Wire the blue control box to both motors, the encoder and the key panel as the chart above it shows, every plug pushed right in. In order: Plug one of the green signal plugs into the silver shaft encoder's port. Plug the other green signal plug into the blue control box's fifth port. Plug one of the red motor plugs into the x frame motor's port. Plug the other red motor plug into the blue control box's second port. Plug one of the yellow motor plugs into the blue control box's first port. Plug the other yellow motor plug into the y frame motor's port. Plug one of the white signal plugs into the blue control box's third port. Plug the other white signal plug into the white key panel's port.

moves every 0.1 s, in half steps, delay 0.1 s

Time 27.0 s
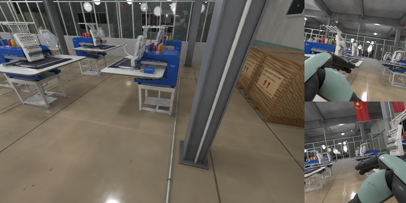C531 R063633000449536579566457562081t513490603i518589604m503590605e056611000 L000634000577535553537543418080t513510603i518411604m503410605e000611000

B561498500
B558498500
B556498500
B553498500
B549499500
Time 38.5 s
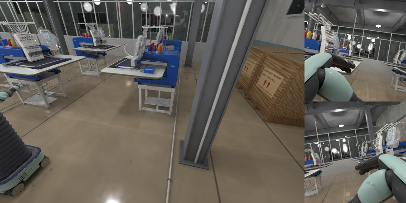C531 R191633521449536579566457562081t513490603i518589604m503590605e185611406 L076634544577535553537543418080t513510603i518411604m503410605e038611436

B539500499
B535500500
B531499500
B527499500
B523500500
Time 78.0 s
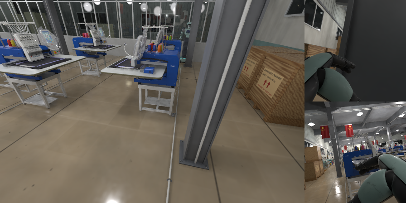C531 R829633999548536420432457441081t513490603i518589604m503590605e839611999 L943634999421535450466543584080t513510603i518411604m503410605e985611999

B501554499
B501549499
B500542499
B500535499
B500529499
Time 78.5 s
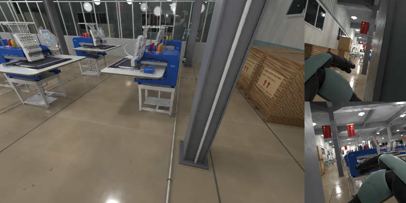C531 R855633999547536419432457441081t513490603i518589604m503590605e867611999 L969634999421535450466543584080t513510603i518411604m503410605e999611999

B500521500
B500513500
B500506500
hold
hold
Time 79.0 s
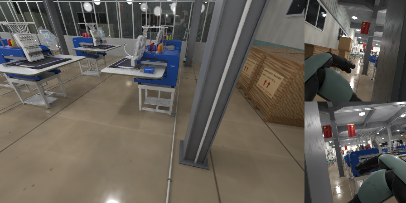C531 R866633999547536419432457441081t513490603i518589604m503590605e877611999 L980634999421535450467543584080t513510603i518411604m503410605e999611999

hold
hold
hold
hold
B500503500
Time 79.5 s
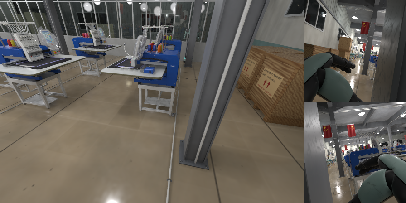C531 R865633999547535419432457441081t513490603i518589604m503590605e877611999 L979634999421535450467543584080t513510603i518411604m503410605e999611999

B500508500
B500515500
B499521501
B499527501
B499533501
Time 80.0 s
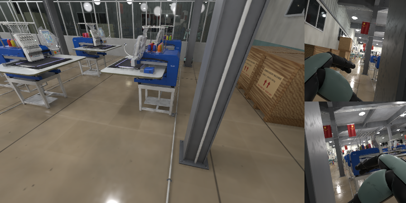C531 R870633999548535419432457441081t513490603i518589604m503590605e883611999 L984633999421536450467543584080t513510603i518411604m503410605e999611999

B499539501
B499544501
B499549501
B499554501
B499558501
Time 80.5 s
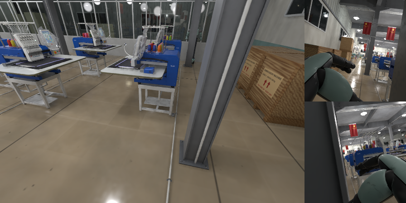C531 R890633999548535420432457441081t513490603i518589604m503590605e904611999 L999634999421535450466543584080t513510603i518411604m503410605e999611999

B499562501
B498565501
B498567501
B498569502
B498571502
